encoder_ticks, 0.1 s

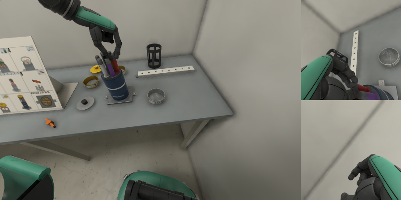R joints 146 4 -30 58 30 -111 25, 481 -95 686, 58 0 -82, 82 -1 58, 17, tips 15 24 124, 15 70 126, 6 43 74, -10 40 66, -22 39 60. L joints 117 74 -79 115 101 -74 -1, 496 235 213, 2 5 -100, -74 68 2, 6, tips 14 -36 124, 24 -56 125, 5 -56 126, -10 -43 56, -22 -42 51. Torso joints 156. Base. Head 13 38. Camera 187 19 388, 60 18 -78, 22 -97 -5
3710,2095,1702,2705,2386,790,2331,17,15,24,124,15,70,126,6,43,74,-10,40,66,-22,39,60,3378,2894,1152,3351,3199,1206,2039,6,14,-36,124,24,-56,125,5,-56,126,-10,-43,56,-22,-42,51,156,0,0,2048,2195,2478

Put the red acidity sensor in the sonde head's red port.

3709,2095,1702,2705,2386,790,2331,18,15,24,124,15,70,125,6,43,74,-10,40,66,-21,39,60,3378,2894,1152,3352,3197,1206,2042,0,15,-39,123,24,-54,125,5,-54,125,-10,-42,56,-21,-41,51,156,0,0,2048,2195,2478
